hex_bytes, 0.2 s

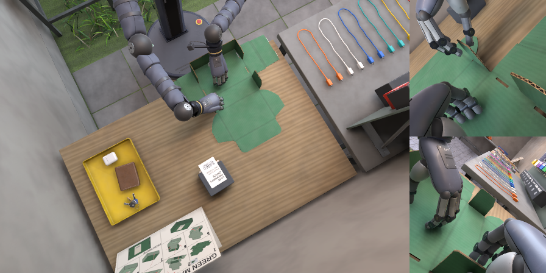R 32 1104 323, 18 98 10, 85 -21 48, 16, tips 15 31 125, 21 61 126, 4 63 126, -12 58 122, -27 60 109. L 40 1157 469, 0 100 -3, -25 3 97, 52, tips 14 -13 124, 21 -80 125, 4 -80 125, -12 -81 122, -28 -83 109. Base. Camera 1174, 0 99 15, 100 0 0

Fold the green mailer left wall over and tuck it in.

7FD804802800800800EFC8018367FE8007D78068007D58068007D58008057D78007F480781180A7F17F475480F7F8805800800800800800800800800800800800800800800800
